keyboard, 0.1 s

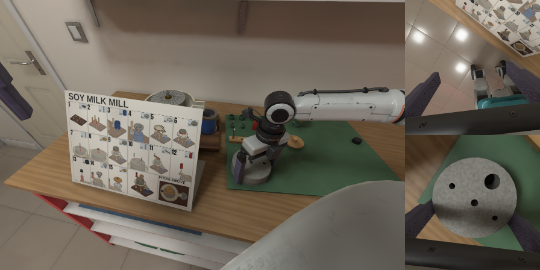R 177 466 314, 0 100 0, 91 0 42, 128. L -300 118 144, 0 100 0, 87 0 50, 128. Base. Head -30 43. Camera 491, 0 68 73, 100 0 0

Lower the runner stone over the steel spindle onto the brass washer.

R> r3 x40
